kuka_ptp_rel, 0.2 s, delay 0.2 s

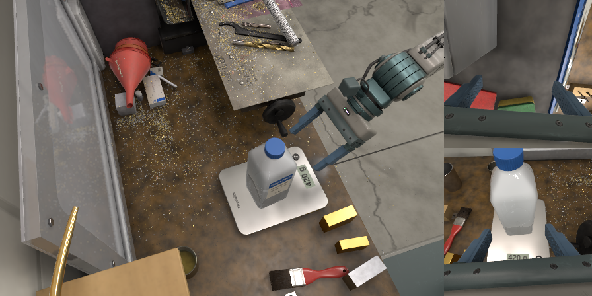R joints -21 40 115 27 -40 13, 481 -398 158, 75 10 -66, 13 -99 0, 84. L joints 46 0 66 0 -112 0, 724 239 261, 0 0 -100, 0 -100 0, 110. Torso joints 924. Camera 735 -107 807, -12 -46 -88, -96 29 -3

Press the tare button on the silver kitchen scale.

R: PTP_REL {A1 2.39, A2 -2.02, A3 -5.24, A4 1.79, A5 -1.21, A6 -3.67}
R: GRIP(19.8)
L: PTP_REL {A1 -0.01, A2 -0.06, A3 0.03, A4 -0.07, A5 -0.01, A6 0.01}
